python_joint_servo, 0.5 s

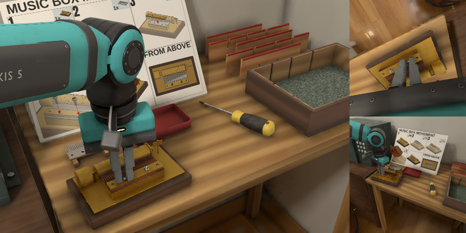R joints -9 0 108 0 72 -47, 637 112 69, 0 -1 -100, -83 56 -1, 8. Camera 306 -272 524, 64 52 -56, 62 -78 -2
arm.servo_j([-0.161, -0.002, 1.877, 0.007, 1.259, -0.815])
arm.gripper.move(0.008)

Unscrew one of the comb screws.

arm.servo_j([-0.158, 0.000, 1.875, 0.017, 1.261, -2.082])
arm.gripper.move(0.000)
